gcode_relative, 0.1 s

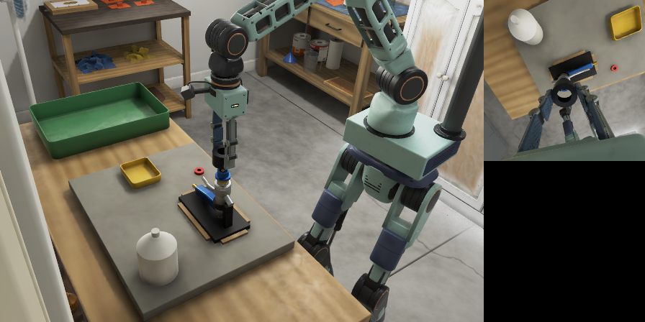R 576 -113 1097, 0 -1 -100, -24 -97 1, 52. Base. Camera 1143 560 1698, -56 -60 -58, -75 66 4

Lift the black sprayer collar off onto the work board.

G91 G1 X-5.3 Y9.2 Z0.0 A0.0 B0.0 C0.5 S42.9
